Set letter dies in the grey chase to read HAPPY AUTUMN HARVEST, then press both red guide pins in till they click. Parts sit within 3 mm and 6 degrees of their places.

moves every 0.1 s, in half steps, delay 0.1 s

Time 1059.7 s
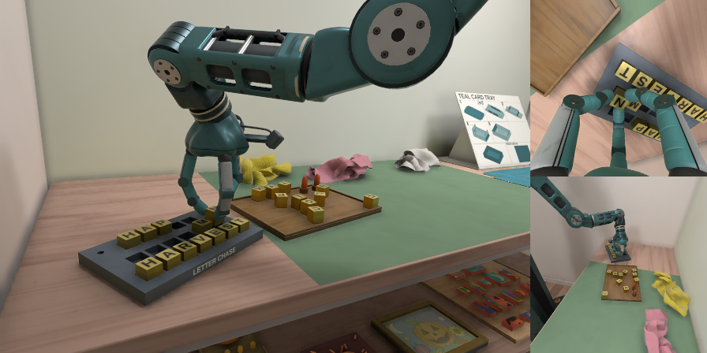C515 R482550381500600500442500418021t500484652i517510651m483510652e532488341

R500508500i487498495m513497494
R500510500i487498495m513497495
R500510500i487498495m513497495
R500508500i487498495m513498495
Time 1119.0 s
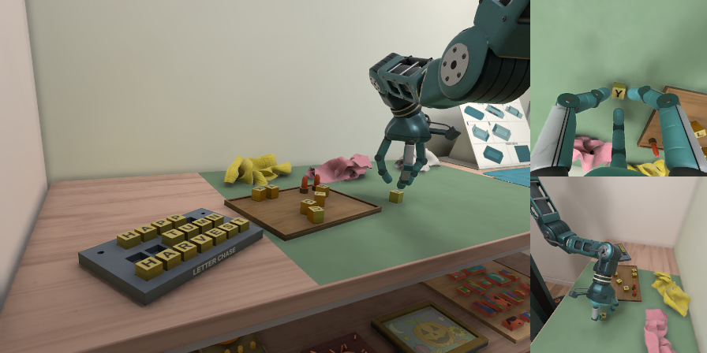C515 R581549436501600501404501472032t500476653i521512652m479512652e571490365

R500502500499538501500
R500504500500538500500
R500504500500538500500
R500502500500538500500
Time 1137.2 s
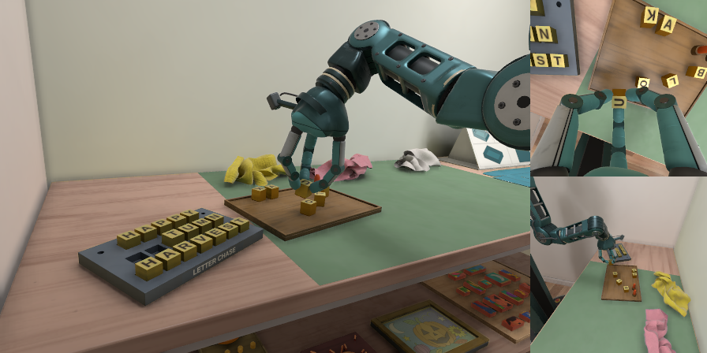C515 R519540392488598515587503549022t500481652i518510652m484509652e570501335

R486494488514464504500
R485494489515464502500t500508497i489492495m509496496
R486496491515464502500i489492495m509496496
R486498491515464502500i489492495m509496496
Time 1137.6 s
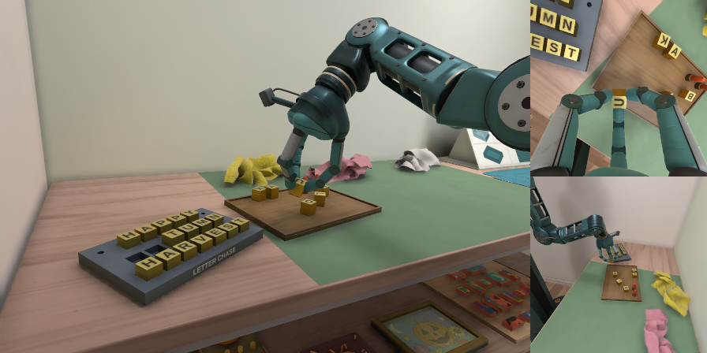C515 R516539390481596521571498570022t500481652i518510652m484509652e570501334

R485498489517464501500i489492494m509496495
R486498488518466502500i489492494m509496495
R486498488518466502500i489492494m509496495
R486498488520466501500i489492494m509496496
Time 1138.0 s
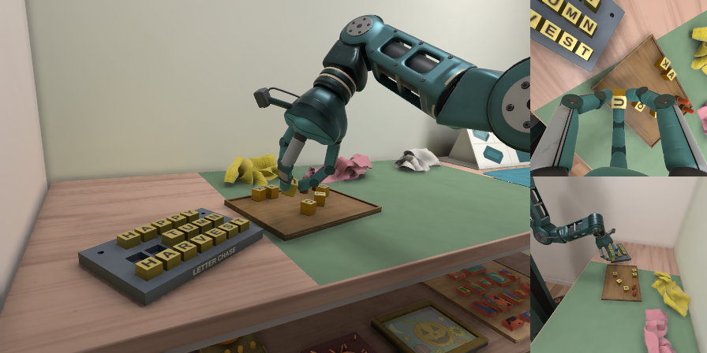C515 R513538388474593527551489585022t500481652i518510652m484509652e570501333

R486498491521464500500i489492494m509496496
R486498491521466500500i489492494m509496496
R488498489518466500500i489492494m509496496
R486498488521468500500i489492494m509496496
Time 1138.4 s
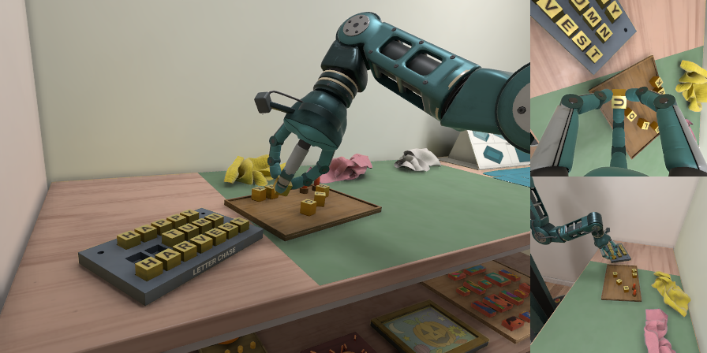C515 R510538386466588533528476593022t500481652i518510652m484509651e570501331

R485498489523468501500i489492494m509496496
R485500489523468498500i489492494m509496496
R485500489521466497500i489491494m509496496
R485498489522466494500t501509496i489491494m509496496
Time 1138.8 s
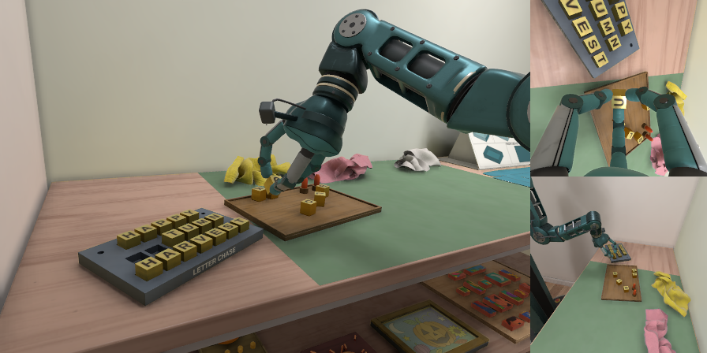C515 R507538384458583538506461592022t500481652i518510652m484509651e571501329

R485498489522468494500i489491494m509496496
R485500489522468494500i489491494m508496496
R485500489522468494500i490491494m508496496
R485498489522468494500i490491494m508497496
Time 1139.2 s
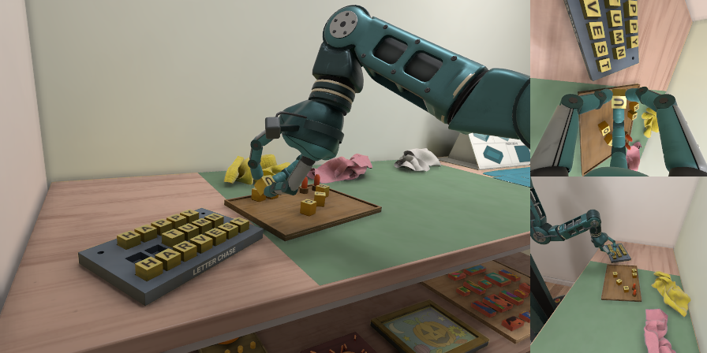C515 R503537382452578539483448584022t500481652i518510652m484509651e571501327

R485498489522468491500i490491494m508497497
R484500488520468490500t501509496i490491494m508497497
R484500488522468488500t501509496i490491494m508497497
R483500491522468488500t501509496i490491494m508496496
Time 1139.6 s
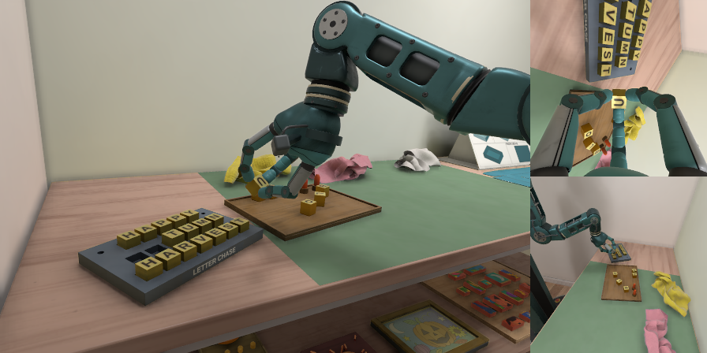C515 R500537379447575539462438568022t500481652i518510652m484509652e571501327

R483500491520468487500t501509496i490491494m508497496
R482500489519468488500t501509496i490491494m508497496
R484498488519468488500t501509496i490491494m508497496
R485498489519468485500t501509496i490491494m508497497
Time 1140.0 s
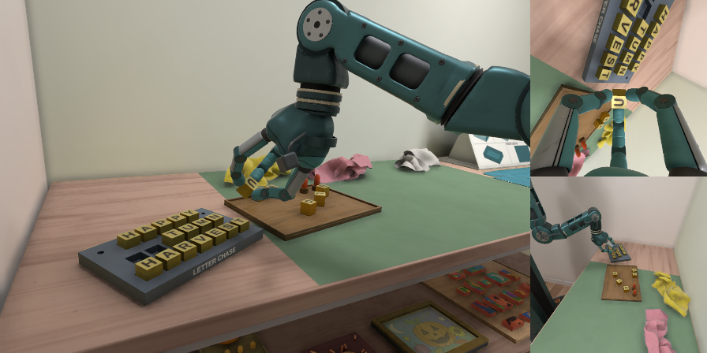C515 R496537377445574538443433548022t500481652i518510652m484509652e570501327

R483498491519468485500t501509496i490491494m508497497
R482500489519468485500t501509496i490491494m508497497
R484500488518468484500i490491495m508497497
R482498489516468482500i490491495m508497497
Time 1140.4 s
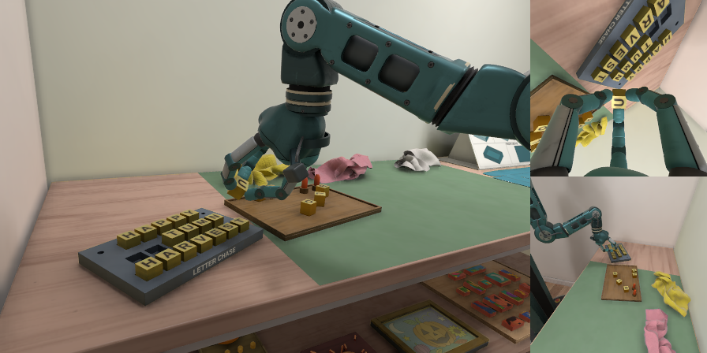C515 R493537375444575535428435523022t500481652i518510652m484509652e568501327

R483498491516468482500i490491495m508497497
R483500491516468482500t501509496i489490494m508497497
R485500489514468482500i489490494m508497497
R483498491514468482500i489490494m508497497
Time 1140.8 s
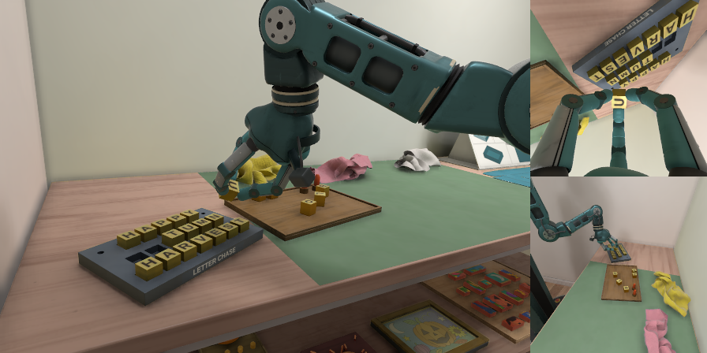C515 R489537373446578531418444498022t500481652i518510652m484509652e564501328

R483498491514468482500t501509496i489491494m508497496
R483500491514468482500t501509496i489491494m508497496
R482500489512468481500t501509496i489491494m508497496
R483500491511468479500t501509496i489491494m508497497
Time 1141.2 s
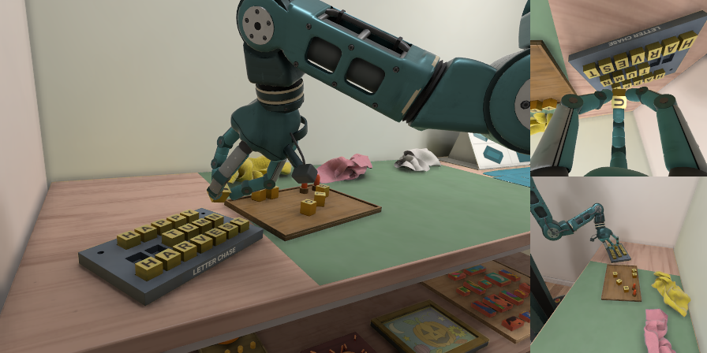C515 R486537370449582527414456473022t500481652i518510652m484509652e560500329

R483498491508468479500t501509496i489491494m507497497
R483500491508468479500t501509496i489490494m507497497
R483498491509466481500t501509496i489491494m508497497
R485500492507466481500t501509496i490491494m508497497
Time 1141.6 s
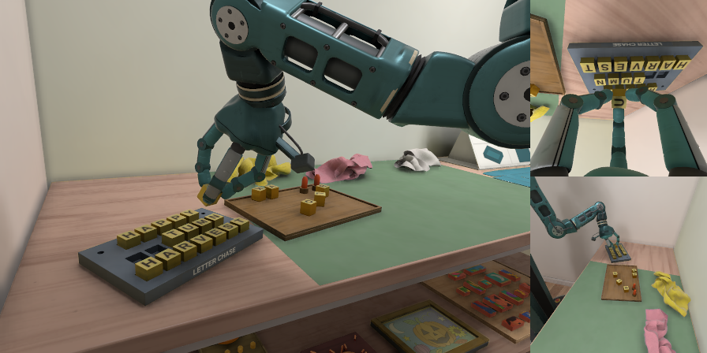C515 R483538368457587521418471451022t500481652i518510652m484509652e554499329

R485500492507466481500t501509496i490491494m508497497
R483500491507466481500t501509496i489490494m508497497
R483500491507466483500t501509496i490491494m508497496
R483500491505466482500t501509496i490491494m508498496
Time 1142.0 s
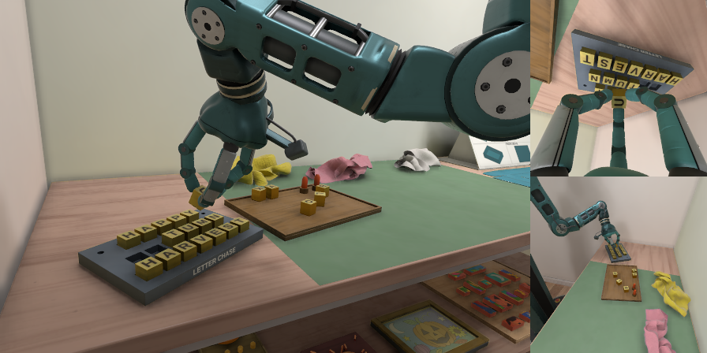C515 R480538366465592516430485431022t500481652i518510652m484509652e550497329

R483502491505466482500t501509496i490491494m508498496
R483500491504464483500t501509496i490491494m507498497
R485500489504464486500t501509496i490491494m507498497
R483500491504464486500t501509496i490491494m507498497
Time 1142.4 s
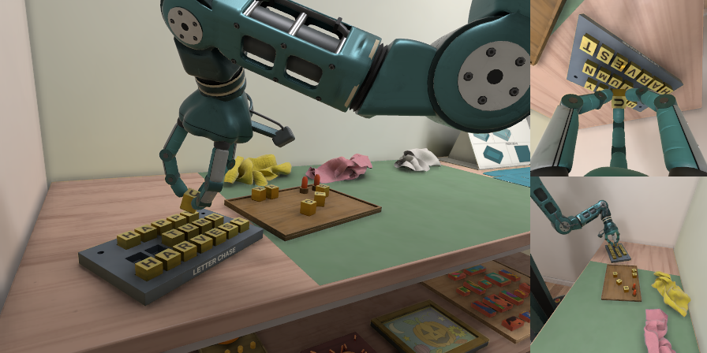C515 R476538364473596511448496415022t500481652i518510652m484509652e546496329

R483502491504464486500t501509496i490490494m507498497
R483502491502462485500t501509496i490490494m507498497
R483504491501462486500t501509496i490490494m507498497
R483502491501462486500t501509496i490490494m507498497
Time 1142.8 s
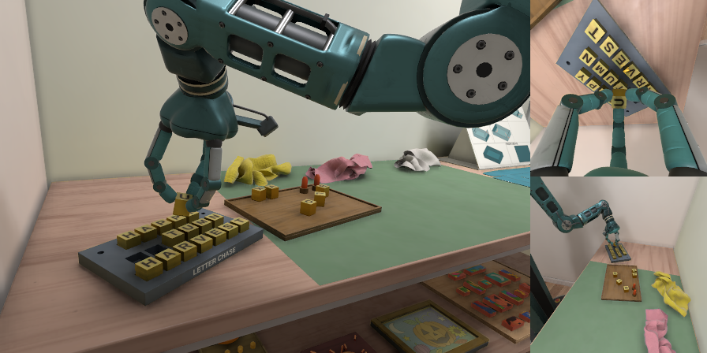C515 R473539362482598508472502404022t500481652i518510652m484509652e543495329

R486504491501466489500t501509496i490490494m507498497
R492502494500478494500t501509496i490490494m507498497
Rt501509496i490490494m507498497
Rt501509496i490490494m507498497
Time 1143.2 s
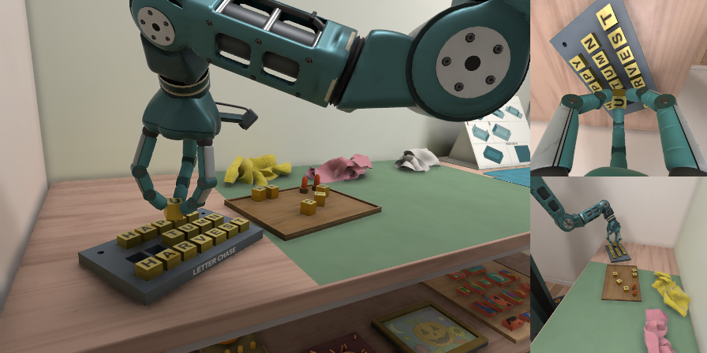C515 R471540360488599504495504400022t500481652i518510652m484509652e541494329

R501498501500500500500t501509496i490490494m507498497
Rt501509496i490490494m507498497
Rt501509496i490490494m507498497
R499500499500498500500t501509496i490490494m507498497
R493502495502486496500t501509496i490490494m507498497
